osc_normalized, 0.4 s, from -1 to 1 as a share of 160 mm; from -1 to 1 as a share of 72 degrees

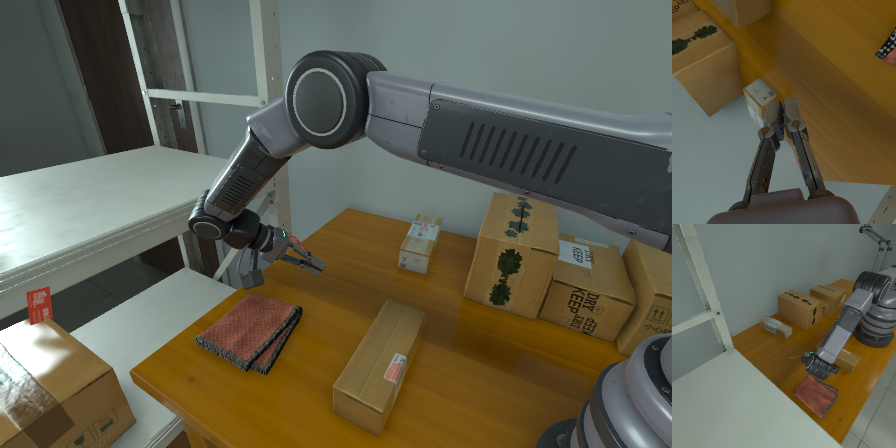R 420 241 106, 2 -79 -62, 13 61 -78, 1. Camera -54 335 436, 86 -24 -45, -26 -96 1

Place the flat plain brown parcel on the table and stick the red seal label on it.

[-0.615, -0.295, 0.060, -0.092, 0.243, -0.401, 1.00]
